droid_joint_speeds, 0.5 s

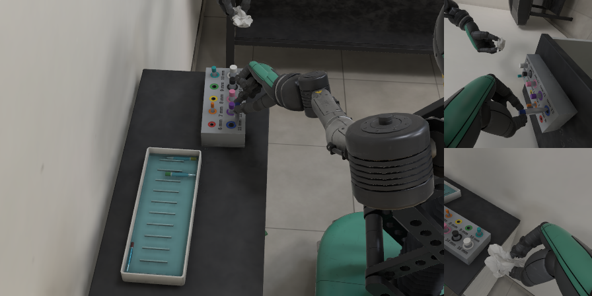R joints 106 72 -118 104 -77 32 -165, 506 -244 119, -9 36 -93, 96 26 1, 8, tips 10 29 125, 24 52 126, 9 52 128, -10 43 56, -22 42 51. L joints 107 45 -129 126 3 -32 41, 465 32 106, 71 2 -71, -11 99 -8, 0, tips 15 -36 124, 16 -56 125, 6 -45 62, -10 -43 56, -22 -42 51. Torso joints 307. Base. Camera 385 897 960, 9 -65 -75, -99 -13 0

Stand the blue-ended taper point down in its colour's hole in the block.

[0.00, 0.00, 0.00, 0.00, 0.00, 0.00, 0.00, 1.00, 0.000, 0.000, 0.000, 0.000, 0.000, 0.000, 0.000, 0.000, 0.000, 0.000, 0.000, 0.000, 0.000, 0.000, 0.000, -0.04, 0.01, 0.03, -0.08, -0.02, 0.10, 0.02, 1.00, 0.000, 0.000, 0.000, 0.000, 0.000, 0.000, 0.000, 0.000, 0.000, 0.000, 0.000, 0.000, 0.000, 0.000, 0.000, 0.000, 0.000, 0.000, 0.000]
